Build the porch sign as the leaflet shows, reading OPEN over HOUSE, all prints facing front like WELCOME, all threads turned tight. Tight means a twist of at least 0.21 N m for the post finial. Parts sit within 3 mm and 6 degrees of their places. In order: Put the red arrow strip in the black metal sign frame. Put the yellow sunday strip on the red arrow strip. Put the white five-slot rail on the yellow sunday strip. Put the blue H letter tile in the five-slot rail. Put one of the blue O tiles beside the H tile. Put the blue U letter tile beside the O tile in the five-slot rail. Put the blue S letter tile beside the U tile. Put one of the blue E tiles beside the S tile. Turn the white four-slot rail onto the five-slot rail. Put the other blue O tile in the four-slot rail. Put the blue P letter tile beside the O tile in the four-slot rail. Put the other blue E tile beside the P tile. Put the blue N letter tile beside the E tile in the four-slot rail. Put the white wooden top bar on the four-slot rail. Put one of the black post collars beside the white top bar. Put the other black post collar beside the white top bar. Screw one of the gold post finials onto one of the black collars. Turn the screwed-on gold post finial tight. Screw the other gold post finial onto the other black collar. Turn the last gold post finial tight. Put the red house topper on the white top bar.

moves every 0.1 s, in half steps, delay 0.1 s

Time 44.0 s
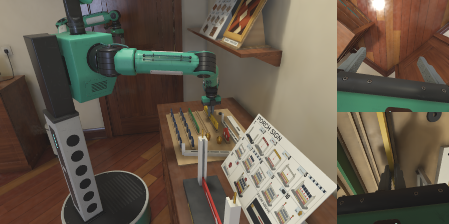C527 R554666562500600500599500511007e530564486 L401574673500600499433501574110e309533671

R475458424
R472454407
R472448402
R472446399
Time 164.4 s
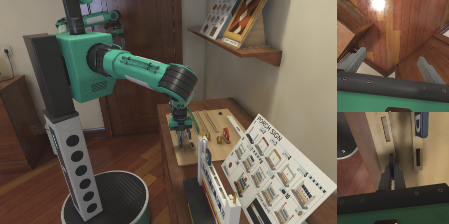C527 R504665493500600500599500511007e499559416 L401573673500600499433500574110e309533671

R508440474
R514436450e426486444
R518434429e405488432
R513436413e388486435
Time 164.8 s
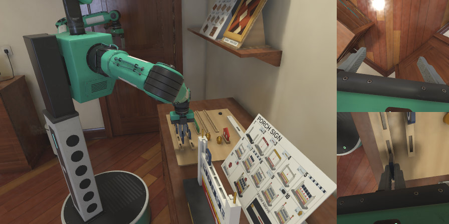C527 R507652486501600500599499511007e489556407 L401574673500600499433501574110e309533671

R508438408e385486444
R503442407e388486455
R500442407e387488462
R496444405e390486470
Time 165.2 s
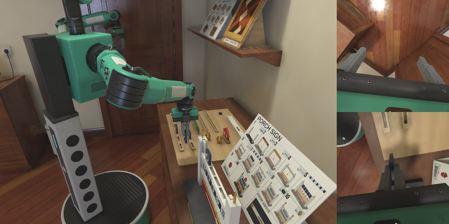C527 R509639467500600500599500511007e464553394 L401573672500600499433501574110e309533671

R493446403e393484479
R492446404e401482486
R490448403e408486492
R493448403
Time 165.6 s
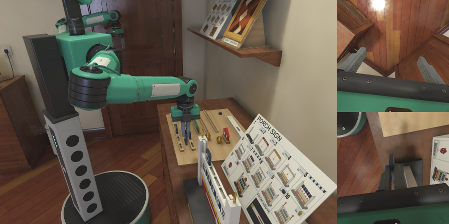C527 R507627447500600500599500511007e441550389 L401573672500600499433501574110e309533671

R495452401
R495452401e434484503
R496454400499498499500e445490506
R503458398e462492505
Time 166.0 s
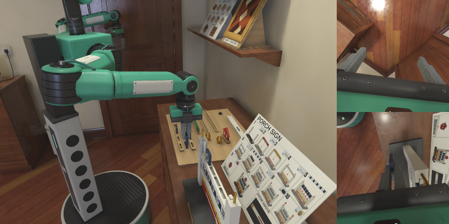C527 R506617426500600500599500511007e424546389 L401574672500600499433501574110e310533672

R513464396e480492503
R527472399e504494501
R541482407e527500498
R556496424e544506495
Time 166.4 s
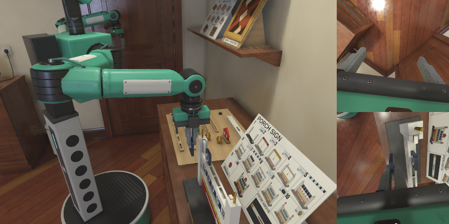C527 R510610405500600500599500512007e419545389 L401574672500600499433501574110e310533672

R565508440e562508496
R561520462e561510497
R546526480e551512499
R524526492e528510499
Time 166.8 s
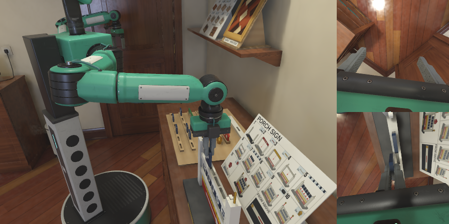C527 R523612394500600500599500512007e430547389 L401573672500600499433500574110e310533672

R506526497e514510500
R497516500500500500500
hold
R499500501
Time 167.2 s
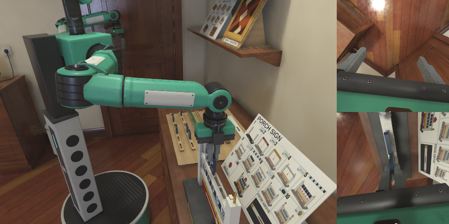C527 R525617393500600500599500512007e433549389 L401573672500600499433500574110e309533671

hold
hold
R497502500
R497506500
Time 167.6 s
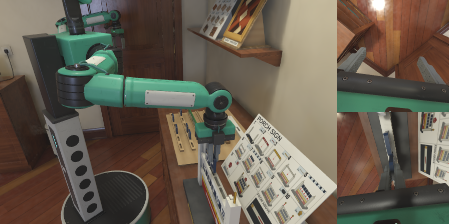C527 R525617393500600500599500512007e434549389 L401573672500600499433500574110e310533672

R499510501
R500510500
R499510499
R497510500
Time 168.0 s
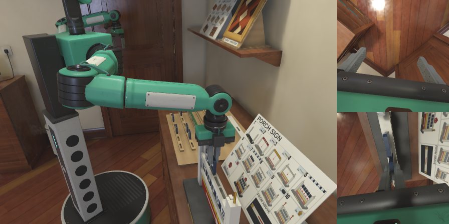C527 R525620393500600500599500512007e434549389 L401573672500600499433500574110e310533672

R497510500
R499508499
R499506499
hold
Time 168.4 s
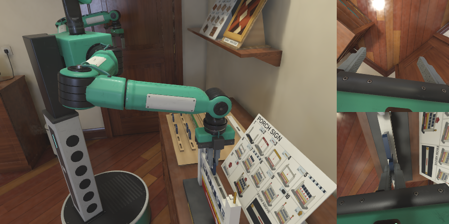C527 R525622393500600500599500512007e435549389 L401573672500600499433500574110e310533672

hold
R497498500501500499515
hold
hold
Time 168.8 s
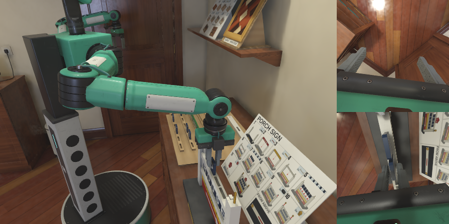C527 R525622393500600500599500512022e434549389 L401573672500600499433500574110e310533672

hold
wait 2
R499480499
R497464500e494494500
R495454509e492492500
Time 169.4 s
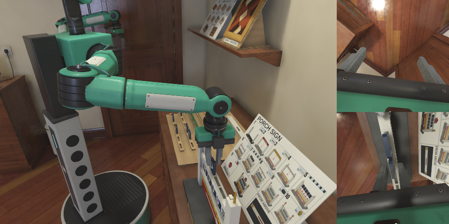C527 R525620393500600500599500512022e434549389 L401573672500600499433500574110e310533672

R495452523e492490500
R493446545e496484502
R490444568499500501506e499482501
R487448587e501486501
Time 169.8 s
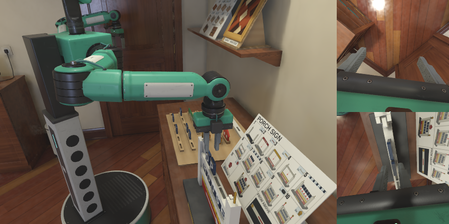C527 R524609400501600500599499512022e433547389 L401573672500600499433500574110e310532672

R486456599500500500500e507490501
R484472607e516492501
R484486609e524496501
R484502609e534500502
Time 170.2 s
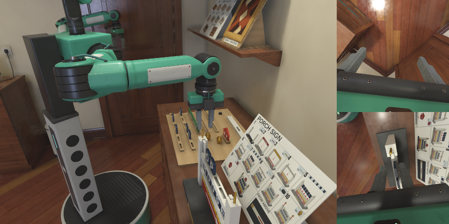C527 R522602421501600499599500512028e434544389 L401573672500600499433500574110e310532672

R483512608e541504503
R483522608e548502504
R482530607e557504507
R480536605e567510511
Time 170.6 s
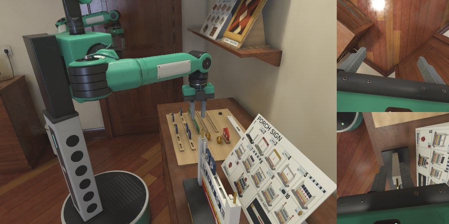C527 R519605444501600499599499512028e442544390 L401573672500600499433500574110e309532671

R483540602
R483542602
R481544601
R481546598
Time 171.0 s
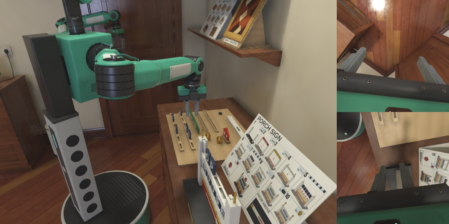C527 R515614467501600499599500512028e458546393 L401573672500600499433500574110e309532671

R481548598e597522537
R481548598e602532547
R481548598
R478548598
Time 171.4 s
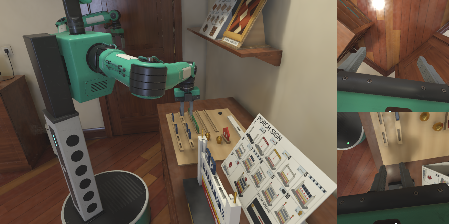C527 R512625488501600499599500512028e478550401 L401573672500600499433500574110e309533671

R478548598
R480546600
R480544600
R477544600
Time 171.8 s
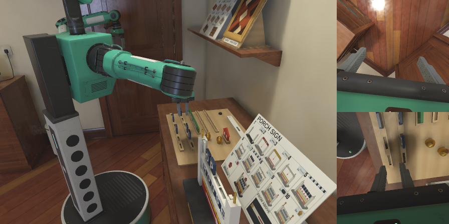C527 R508635509501600500599500512028e500557417 L401573672500600499433500574110e309533671

R477542600
R479540601e569540613
R480538602e560542614
R479534604e550542619
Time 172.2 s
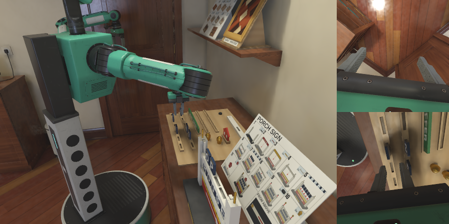C527 R503644531500600500599500512028e516567439 L401573672500600499433500574110e309533671

R474532603500502500500
R477528602
R478526598
R481520584
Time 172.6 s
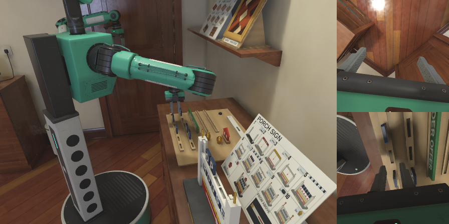C527 R499651553500600499599500511028e525576464 L401573673500600499433500574110e309533671

R483514567
R490516540
R496518516
R499512501
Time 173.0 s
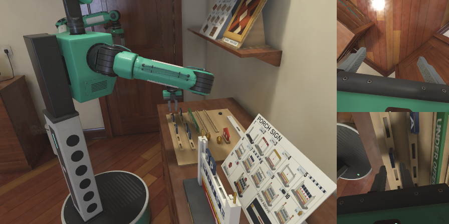C527 R496655565500600499599500511028e526582480 L401574673500600499433501574110e309533671

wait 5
R500498497
hold
hold
hold
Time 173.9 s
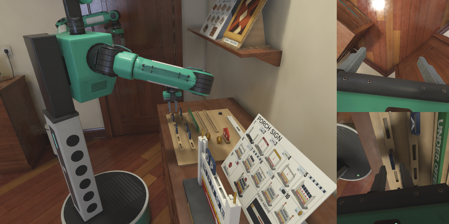C527 R496656565500600500599500511028e526583480 L401573673500600499433501574110e309533671

R500516497
R500532497
R498540496
R497538497
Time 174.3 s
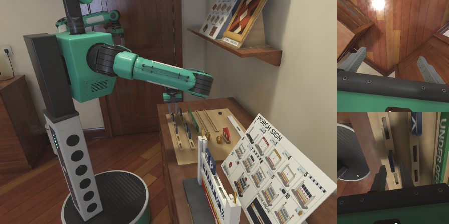C527 R496661565501600500599500511028e526584480 L401573673500600499433501574110e309533671

R499530499
R499520499e500504506
R499510499
hold
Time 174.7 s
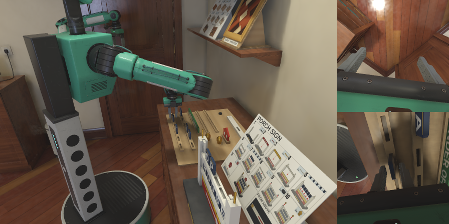C527 R496667565500600499599500511028e525587481 L401574673500600499433501574110e309533671

hold
R500498497500500500472
hold
hold
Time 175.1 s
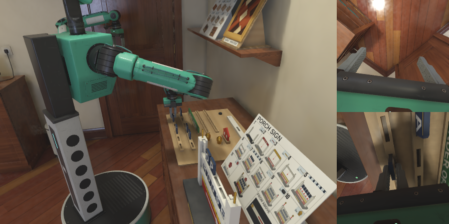C527 R496667565500600499599500511008e525587481 L401573673500600499433501574110e309533671

hold
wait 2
R500482497
R501466496
R504462487
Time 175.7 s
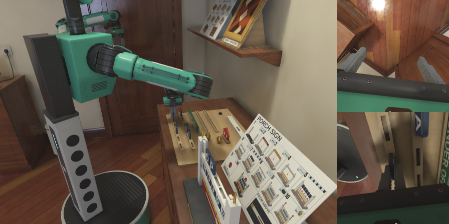C527 R496665565500600499599500511007e525586481 L401574673500600499433501574110e309533671

R508464472501500499500
R513462446
R518456426
R525452410
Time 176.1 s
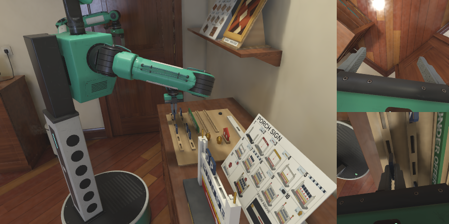C527 R498657557501600500599499511007e526582473 L401574673500600499433501574110e309533671

R526450403
R527450402
R527450402
R526452400
